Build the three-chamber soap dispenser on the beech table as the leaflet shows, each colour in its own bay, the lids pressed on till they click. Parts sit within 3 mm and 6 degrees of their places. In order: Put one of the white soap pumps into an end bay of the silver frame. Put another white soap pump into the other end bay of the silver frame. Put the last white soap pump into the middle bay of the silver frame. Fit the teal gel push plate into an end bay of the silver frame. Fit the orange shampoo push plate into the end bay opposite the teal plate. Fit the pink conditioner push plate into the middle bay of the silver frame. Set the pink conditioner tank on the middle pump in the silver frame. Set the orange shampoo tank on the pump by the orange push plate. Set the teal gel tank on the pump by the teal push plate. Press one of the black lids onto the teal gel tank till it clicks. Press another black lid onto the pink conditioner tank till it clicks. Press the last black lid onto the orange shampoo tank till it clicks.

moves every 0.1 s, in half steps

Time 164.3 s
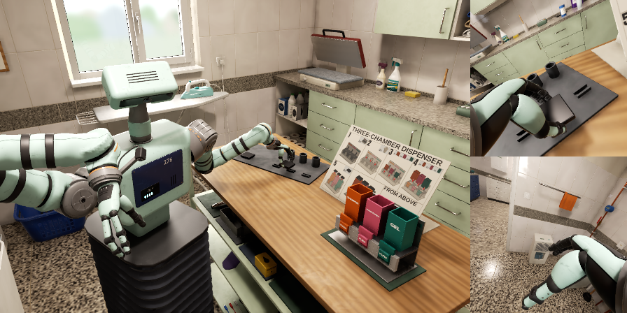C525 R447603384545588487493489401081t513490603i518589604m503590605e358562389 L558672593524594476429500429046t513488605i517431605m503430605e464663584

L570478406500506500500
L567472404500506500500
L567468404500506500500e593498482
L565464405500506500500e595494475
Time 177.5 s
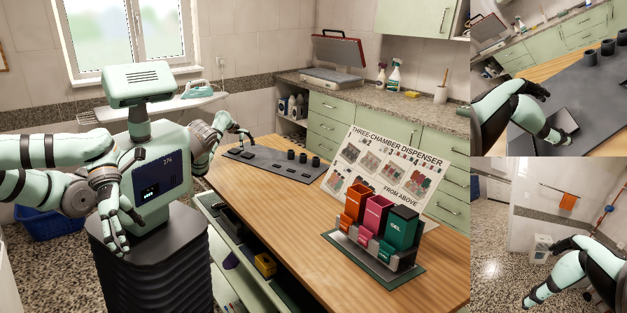C525 R446603384546588487493489401081t513490603i518589604m503590605e358562389 L512670644526594477435500424072t513503604i517418606m503419605e456665581

L495500506
hold
hold
hold
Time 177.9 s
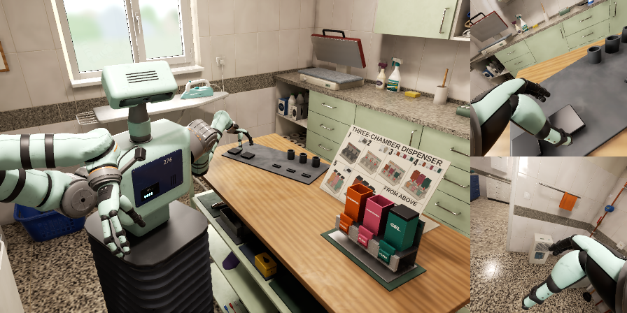C525 R446603384545588487493489401081t513490603i518589604m503590605e358562389 L511670645526594477435500424072t513503604i517418606m503419605e456665581

hold
hold
L501498498
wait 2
L499496498
hold
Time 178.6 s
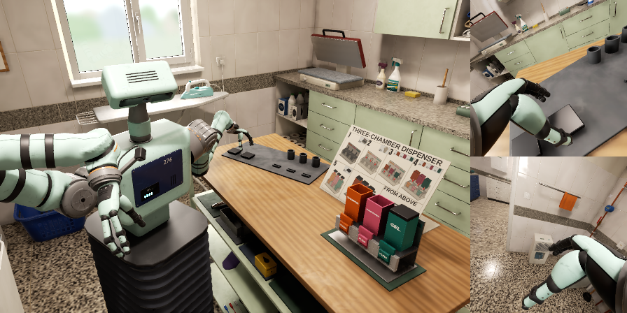C525 R446603384545588487493489401081t513490603i518589604m503590605e358562389 L511670645526594477435500424072t513503604i517418606m503419605e456665581

L501508498
L505530494
L506544492
L508546493
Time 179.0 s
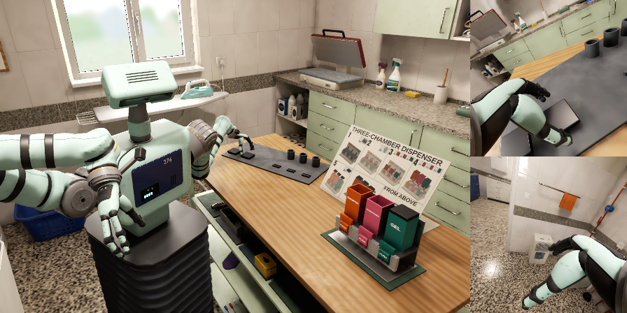C525 R446603384546588487493489401081t513490603i518589604m503590605e358562389 L513678644526594477435500424072t513503604i517418606m503419605e457668578

L506534494
L501514498
hold
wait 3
Lt500494500i500504500m501504500
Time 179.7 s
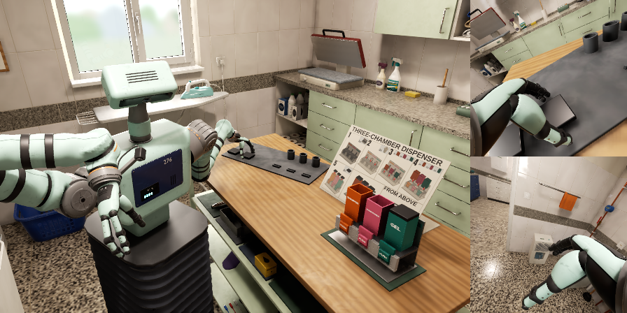C525 R446603384546588487493489401081t513490603i518589604m503590605e358562389 L513681643526594477435500424072t513503604i517418606m503419605e458670576

hold
Lt500495500i500504500m500505500
Lt500495500i500503500m500505500
Lt500495500i500504500m500505500
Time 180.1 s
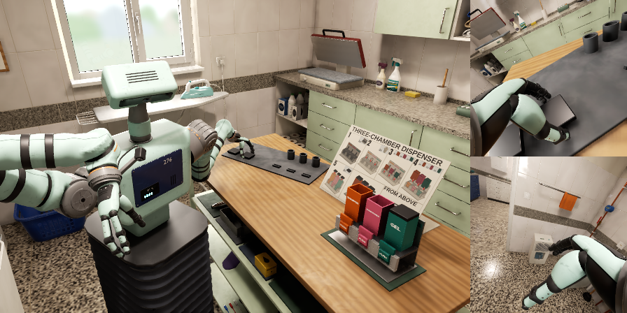C525 R446603384545588487493489401081t513490603i518589604m503590605e358562389 L513681643526594477435500424062t513497604i517422606m504423605e458670576

Lt500495500m500505500
Lt500495500i500504500m500505500
Lt500496500i500503500m500505500
Lt500496500i500504500m500505500
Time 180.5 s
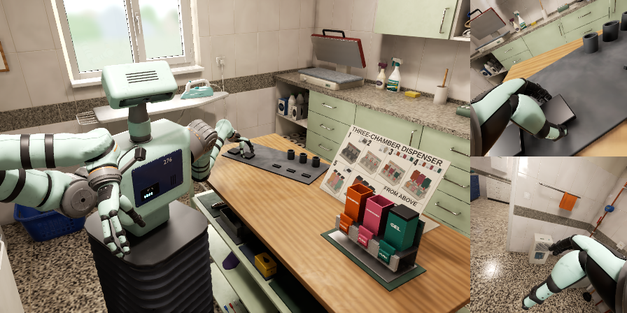C525 R446603384545588487493489401081t513490603i518589604m503590605e358562389 L513681643526594477435500424051t513492604i517427606m504429606e458670576

Lt500501500i500504500m500500499
Li500504500m500499500
Lt500499500i500499500m500501500
Lt501482498i500508499m500507499
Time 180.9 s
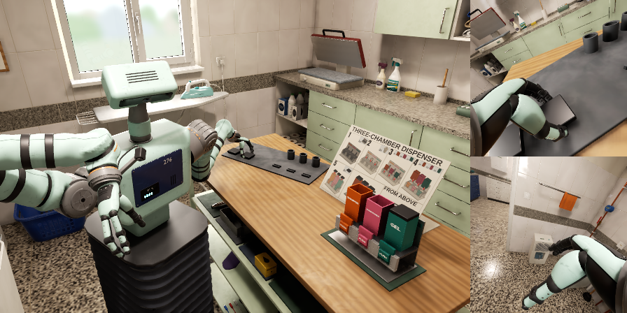C525 R446603384545588487493489401081t513490603i518589604m503590605e358562389 L513681643526594477435500424051t513493604i517430606m504429605e458670576

Lt502466493i500518497m500512498
Lt503458486i500526494m500516496
hold
Lt504459485i499528493m500518495
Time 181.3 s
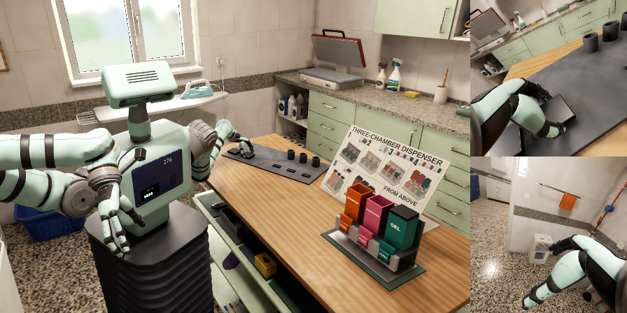C525 R446603384545588487493489401081t513490603i518589604m503590605e358562389 L513681643526594477435500424046t513489605i518431605m503430605e458670576

hold
hold
hold
hold
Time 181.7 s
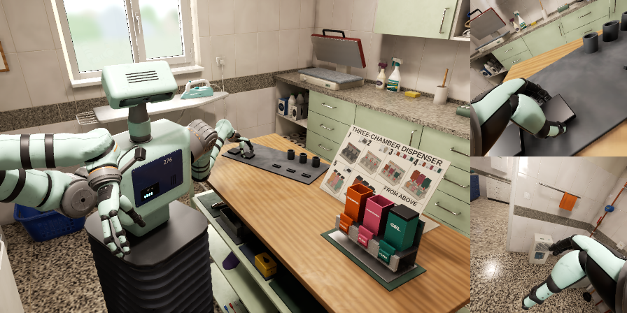C525 R446603384546588487493489401081t513490603i518589604m503590605e358562389 L513681643526594477435500424045t514489605i517431605m503431605e458670576

L499468498e502494508
L504440493e499488517
L527442467500502500500e501494510
L552454438500504500500e511504497
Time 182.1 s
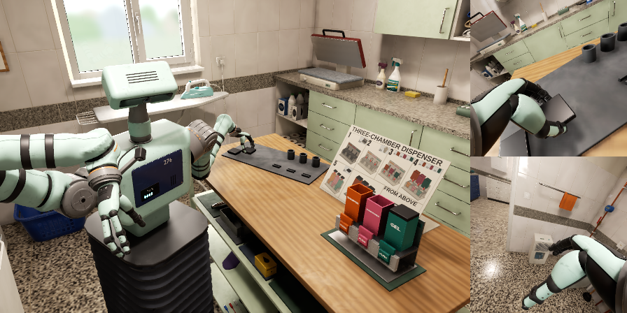C525 R446603384545588487493489401081t513490603i518589604m503590605e358562389 L516672640526594478435500424045t514489605i516431605m503431605e458668578

L568464421500506500500e519510488
L576472412500506500500t502459485e525514486
L577476410499506498500e531514486
L577476410498508499500e536510489
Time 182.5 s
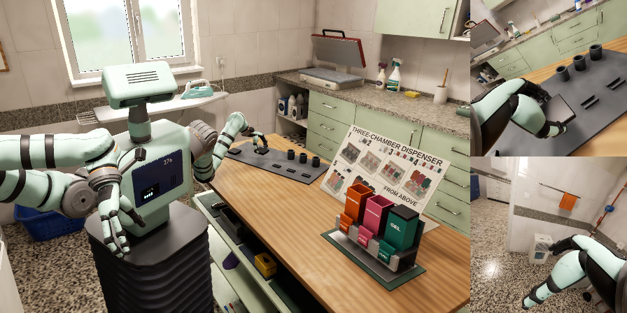C525 R446603384545588487493489401081t513490603i518589604m503590605e358562389 L531666622525594477432501427045t514489605i516431605m503431605e463671575

L577476410498508501500e542504493
L578478412498506501500e546504494
L579478411498506499500e552502492
L578480412499506498500e557500489
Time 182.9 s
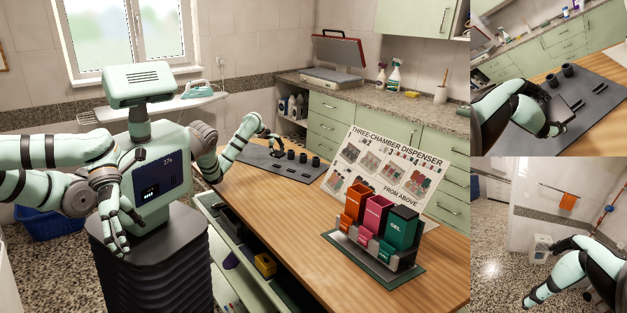C525 R446603384545588487493489401081t513490603i518589604m503590605e358562389 L549662602524594476429500430045t514489605i516431605m503431605e474672574

L578484412499508498500e562500485
L578488413499508498500e566498482
L580488413500506500500t501459485e568496477
L578486412500506500500e570492475
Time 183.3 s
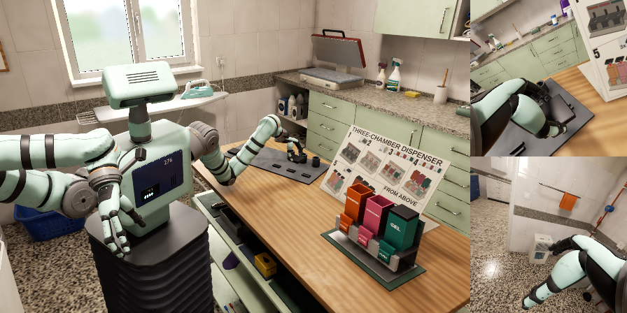C525 R447603384545588487493489401081t513490603i518589604m503590605e358562389 L567660583522594475425500433045t513489605i516431605m503431605e488671570

L573480409498506499500e570490470
L568474408498506499500e572486468
L564468407499508498500e572480463
L557462407499508498500
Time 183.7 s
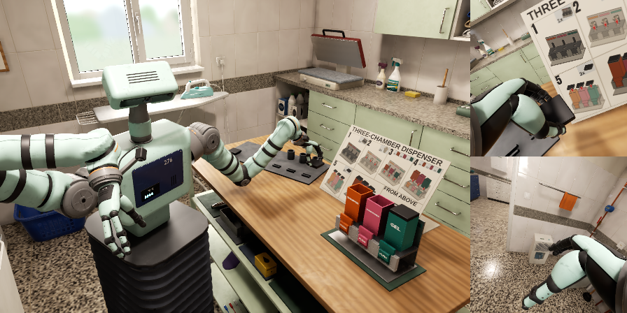C525 R447603384545588487493489401081t513490603i518589604m503590605e358562389 L583655562521594473422500437045t512489605i517431605m503431605e505668562

L555460406499506498500
L554458404499506498500
L549458401500506500500
L544456399500508500500
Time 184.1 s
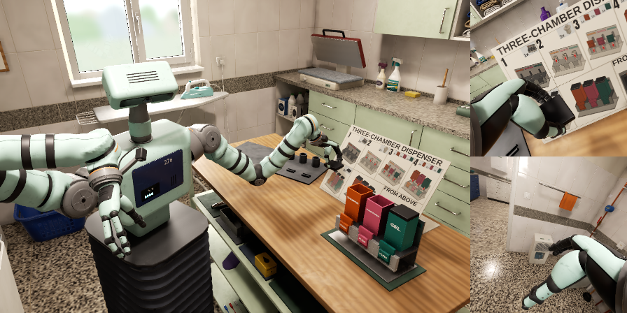C525 R447603384545588487493489401081t513490603i518589604m503590605e358562390 L594648543520594473420500440045t511489605i517431605m503431605e520661551

L537456397498508499500
L531456396498506499500
L522458393499506498500
L515458391499508498500e535466435
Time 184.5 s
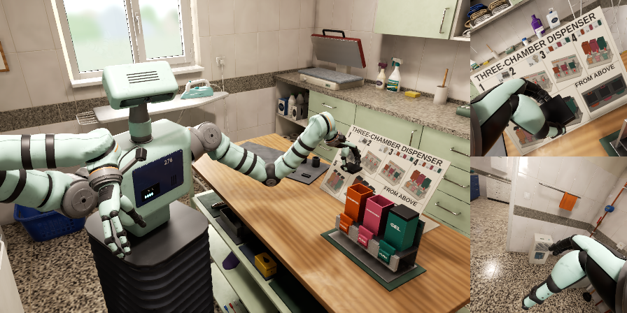C525 R447603384545588487493489401081t513490603i518589604m503590605e358562390 L603638517518594472417500445045t511489605i517431605m503431605e531653535

L510458390498508499500
L506458389498506499500
L502458389499506498500
L502458391499506498500
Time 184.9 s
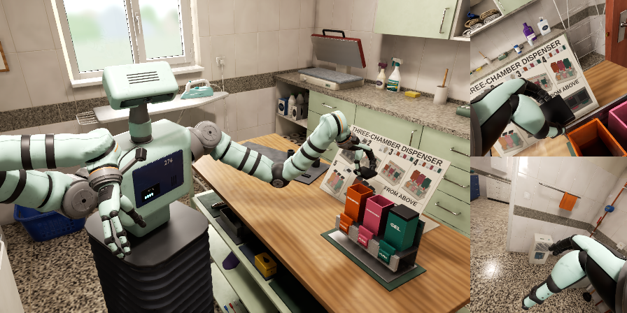C525 R447603384545588487493489401081t513490603i518589604m503590605e358562390 L605630495517594471414500448045t511489605i517431605m503431605e537645519

L502458389498508499500e514448437
L501464393498508501500e511448447
L500490412t505459485m501518496
L500518433499504498500
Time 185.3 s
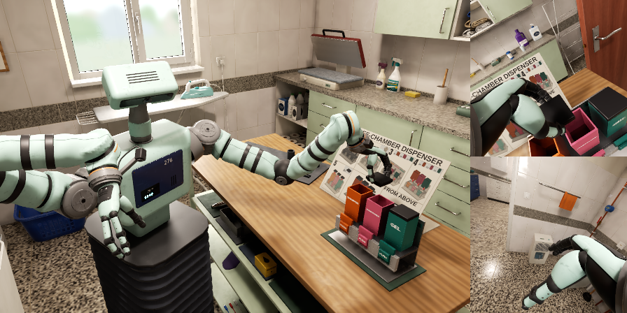C525 R447603383545588487493489401081t513490603i518589604m503590605e358562389 L606624468515594470412499453045t511489605i517431605m503431605e539635506

L502544464
L499554490
L499536502
L499512504
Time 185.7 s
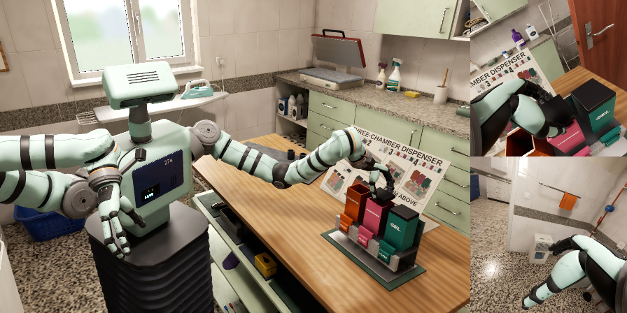C525 R447603383545588487493489401081t513490603i518589604m503590605e358562389 L606633463516594470411500454046t512489605i517431605m503431605e538639507

hold
hold
hold
hold
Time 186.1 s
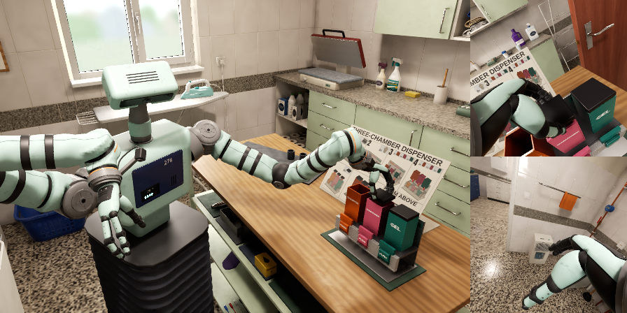C525 R447603383545588487493489401081t513490603i518589604m503590605e358562389 L606633463516594470411500454046t512489605i517431605m503431605e537639508

L497496505
L495496506
hold
hold
hold
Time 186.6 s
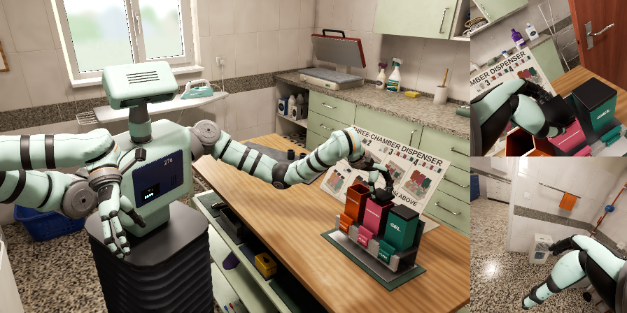C525 R447603383545588487493489401081t513490603i518589604m503590605e358562389 L606633464516594470411500454046t512489605i517431605m503431605e537640508

L501502502
L502506501502502499500
L501508502
L498508501
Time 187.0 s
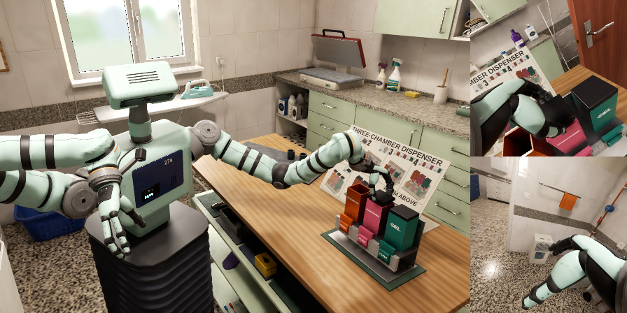C525 R447603383545588487493489401081t513490603i518589604m503590605e358562389 L606635464516594471411501455046t512489605i517431605m503431605e537640508

L498508501
L498506501
L499502502
hold
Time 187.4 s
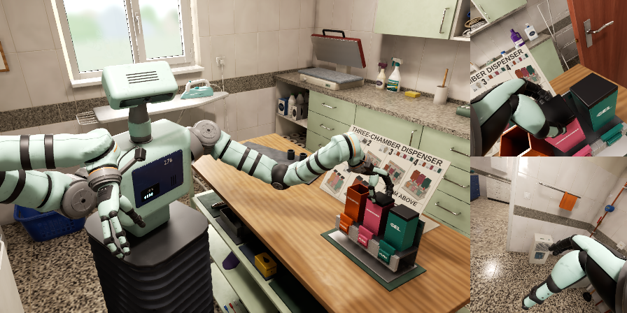C525 R446603383546588487493489401081t513490603i518589604m503590605e358562389 L606636464516594470411501455045t513489605i517431605m503431605e537641509

hold
L498506501
L498510501
L499514502
L501520502
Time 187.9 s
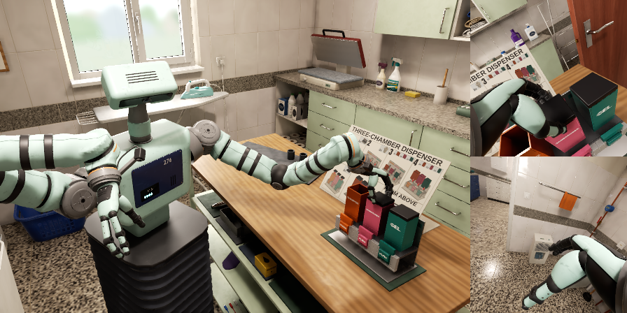C525 R446603383546588487493489401081t513490603i518589604m503590605e358562389 L606637464516594470411501455045t513489605i517431605m503431605e537641509

L500524500
L502526499
hold
L502524499
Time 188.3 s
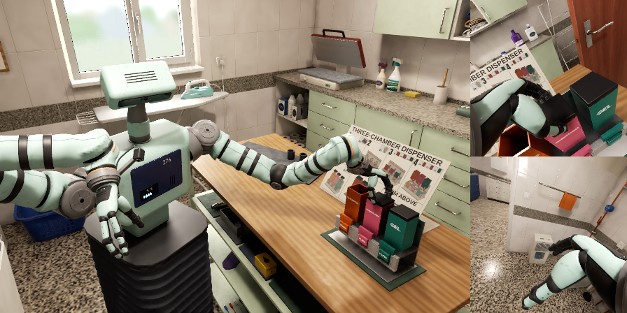C525 R446603383546588487493489401081t513490603i518589604m503590605e358562389 L606637464517594470411502455045t515488605i517431605m504431605e537642510

hold
hold
L502514499e502502506
L502502499
L502494501
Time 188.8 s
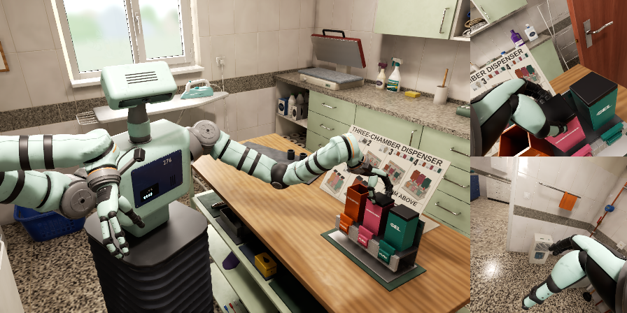C525 R446603383546588487493489401081t513490603i518589604m503590605e358562389 L606637464516594470411501455045t514489605i517431605m503431605e537641510

L501486502
L499484502
hold
hold
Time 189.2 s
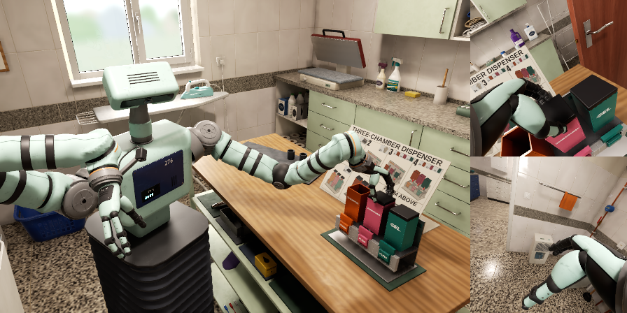C525 R447603383545588487493489401081t513490603i518589604m503590605e357563389 L606636463515594470411500455045t514489605i517431605m503431605e538640509

hold
L498498501
hold
hold
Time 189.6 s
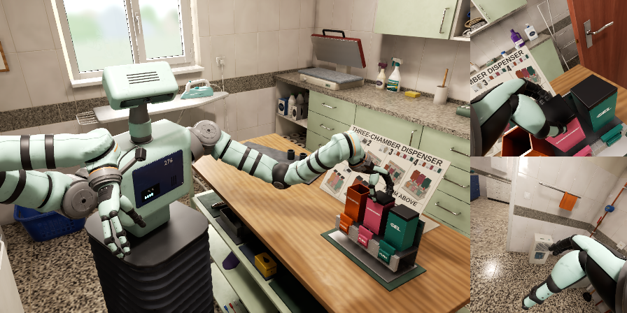C525 R447603383545588487493489401081t513490603i518589604m503590605e358563389 L606635464516594470411501455045t514489605i517431605m503431605e538640509

hold
L497502503
L497508503
Lt504459484m501517495
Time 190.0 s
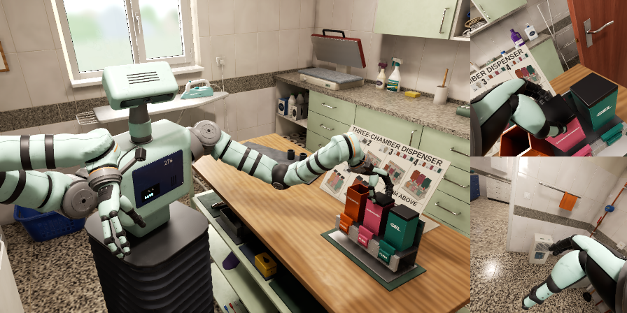C525 R447603383545588487493489401081t513490603i518589604m503590605e357563389 L606637464516594470411501455045t514489605i517431605m503431605e537641509

L498500501
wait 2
Lt502468491i500521496m500513497
Lt500489499i500507500m500504500
Lt500501500i500499500m500499500
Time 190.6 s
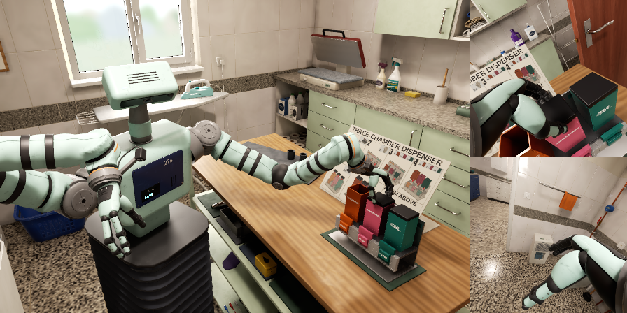C525 R447603383545588487493489401081t513490603i518589604m503590605e358563389 L606637464516594470411501455046t514489605i517430605m503431605e537641510

Lt500501500i500499500m500499500
Lt500501500i500498500m500498500
Lt500501500i500498500m500498500
Lt500505499i500495500m500495500
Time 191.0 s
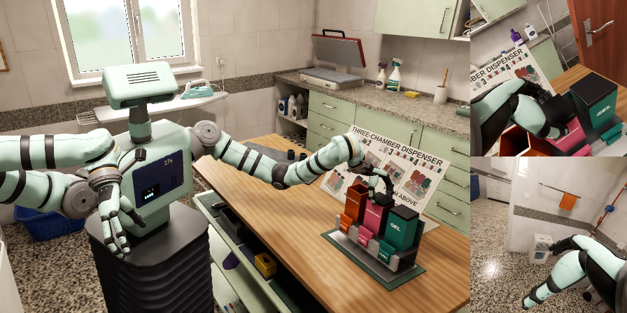C525 R447603383545588487493489401081t513490603i518589604m503590605e358563389 L606637464516594470411501455052t514492605i517427605m503428606e537641509

Lt499510500i500491500m500491500
Lt499507500i501493500m501494500
Lt499503500i501498500m501498500
Lt499499500i501502500m500502500
Li500503500
hold
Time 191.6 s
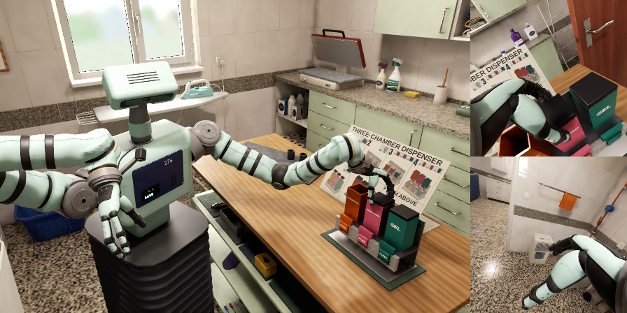C525 R447603383545588487493489401081t513490603i518589604m503590605e358563389 L606637464516594470411501455064t513499604i518422605m503423606e537641510

hold
hold
L499460502t500504500i500496500m500495500
L497426509500498500500
L483426541500490500500
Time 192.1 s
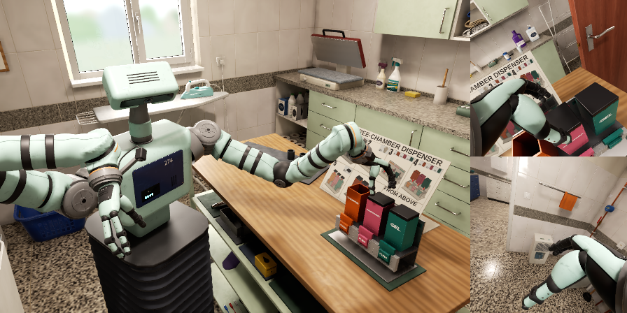C525 R447603383545588487493489401081t513490603i518589604m503590605e358563389 L606627466516594471412501453070t513502604i518419606m503419606e538637507

L470444574500480500500
L465464597500472500500
L460482608500468500500e471530465
L458492615502468499500e466530458
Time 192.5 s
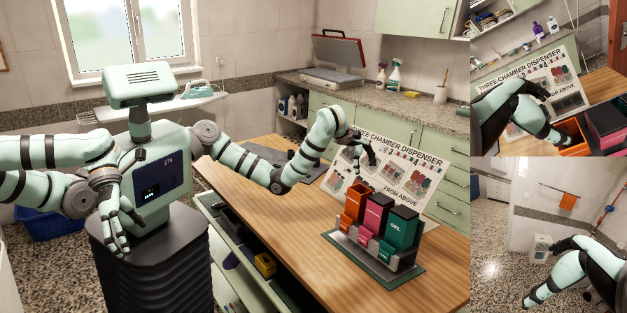C525 R447603384545588487493489401081t513490603i518589604m503590605e358562389 L598621487523593473423500436072t513503604i518419605m503418606e534641501

L458500615502466501500e471522465
L458506615502466501500e478518477
L458510615502466501500e484516490
L458516615503466503500e489518499
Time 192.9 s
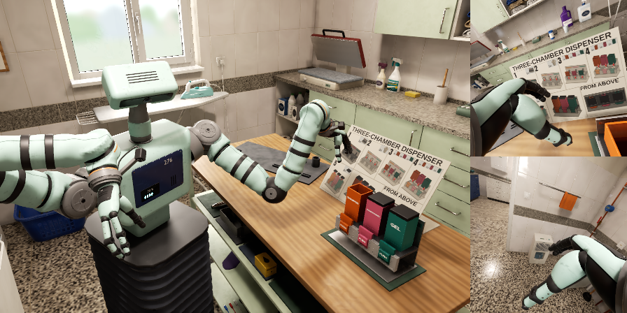C525 R447603383545588487493489401081t513490603i518589604m503590605e358562389 L589622512528594479441500420072t513503604i518419605m503418606e529646495

L460518615502466501500e494516506
L459520613502468501500e495516512
L460522615502468501500e498514515
L460522615502466501500e502516527
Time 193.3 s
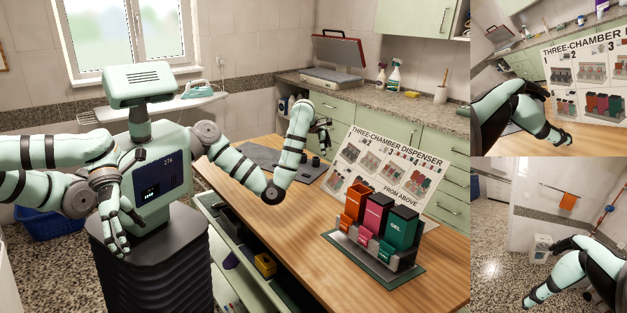C525 R447603383545588487493489401081t513490603i518589604m503590605e358562389 L582627534532594485459499409072t513503604i518419605m503418606e528649497

L457522613502466501500
L455522612502466501500
L453522613502468501500
L448524610502468499500e497530566
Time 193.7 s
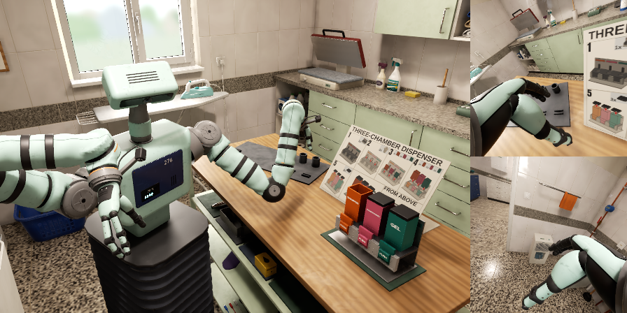C525 R447603383545588487493489401081t513490603i518589604m503590605e358562389 L572632559533594493482499402072t513503604i518419605m503418606e529653508

L444526605502468499500e491532567
L439528600502468501500e488530562
L434528598502468501500e485530559
L430530594502470499500e480530558
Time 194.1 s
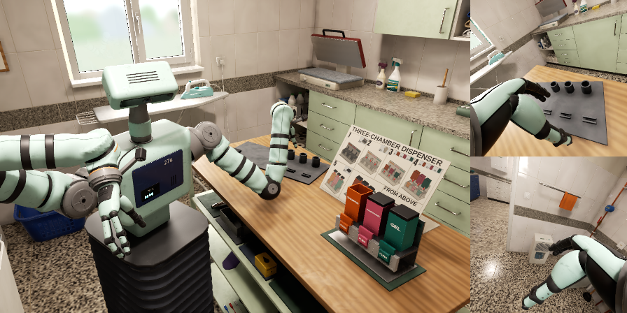C525 R447603384545588487493489401081t513490603i518589604m503590605e358562389 L559639581534594502506500400072t513503604i518419605m503418606e527659521

L430530592502470499500e476528558
L427532591501470502500e471528557
L423532590500470500500e468528558
L422534587502472499500e463528555
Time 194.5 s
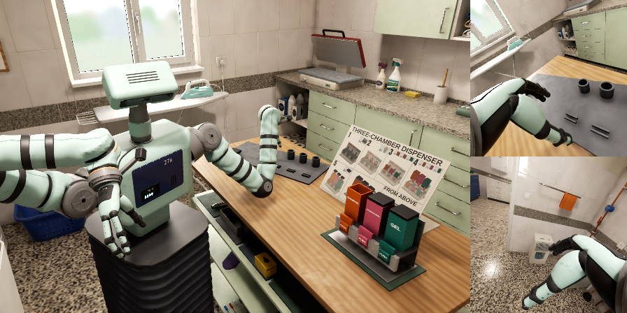C525 R447603384545588487493489401081t513490603i518589604m503590605e358562389 L544647601533594509528499404072t513503604i518419605m503418606e521665534

L421534585502472501500e460526554
L421534585502470501500e458522555
L421534585502470499500e456520553
L421534585500472500500e454516554
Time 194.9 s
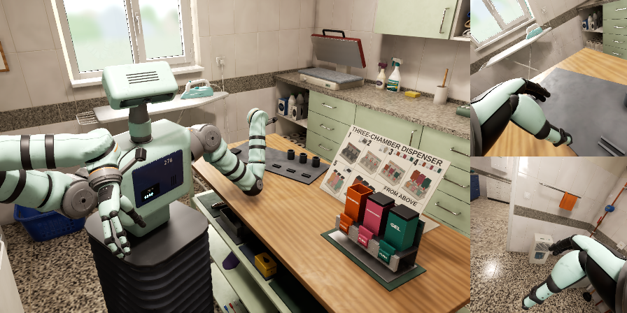C525 R447603384545588487493489401081t513490603i518589604m503590605e358562389 L524656623530594517550499413072t513503604i518419605m503418606e513670546

L419534585501472502500e452512554
L419532585502470501500e451510553
L421532585502470499500e451506553
L423534584502472499500e451502553
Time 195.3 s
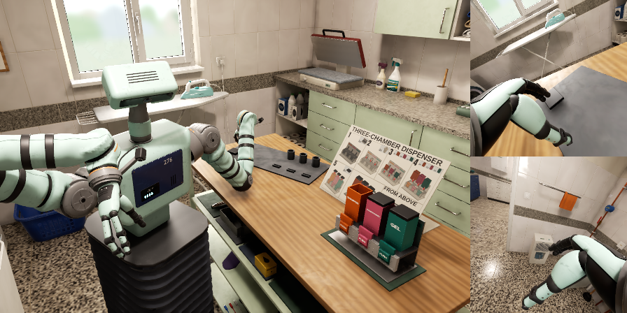C525 R447603384545588487493489401081t513490603i518589604m503590605e358562389 L507664641526594522568499426072t513503604i518419605m503418606e503672558

L425534582502472501500e449500551
L435526568502476501500e449498545
L451518553502482499500e459496536
L473508527
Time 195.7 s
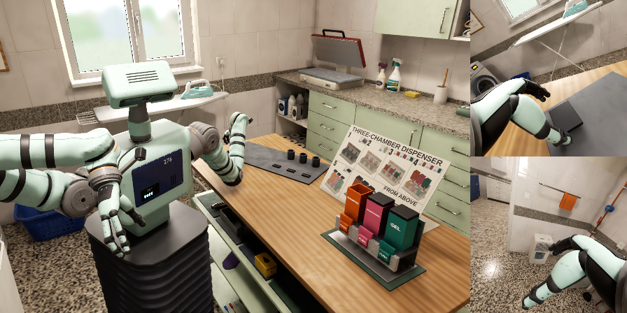C525 R446603384546588487493489401081t513490603i518589604m503590605e358562389 L495670655522594526578499438072t513503604i518419605m503418606e493671568

L492500507
hold
hold
hold
